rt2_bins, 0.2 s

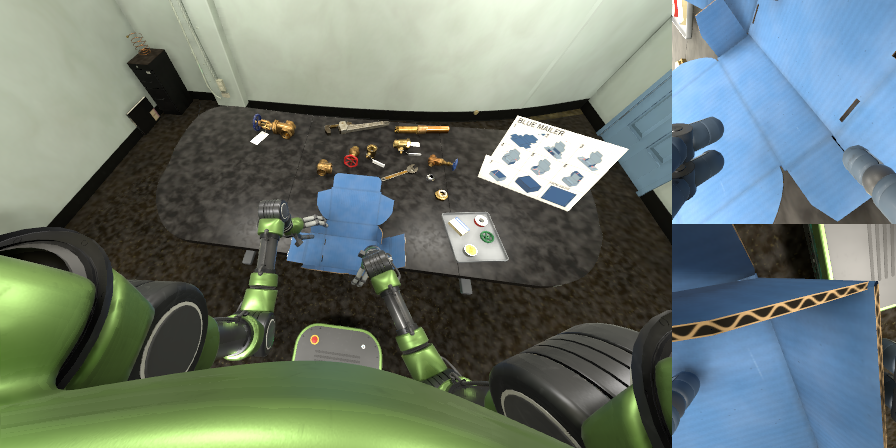R 406 -54 774, -4 21 -98, -97 21 8, 109, tips 0 -64 145, 12 63 147, -12 63 147. L 514 137 859, 34 -69 -63, -30 56 -77, 76, tips 0 47 145, 12 -46 147, -12 -46 147. Base. Camera 99 9 1644, 50 6 -86, 13 -99 0

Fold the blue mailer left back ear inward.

0 128 128 127 128 128 128 32 128 128 128 128 128 128 128 128 128 131 144 120 145 94 70 102 128 128 128 128 128 128 128 128 128 128 128 128
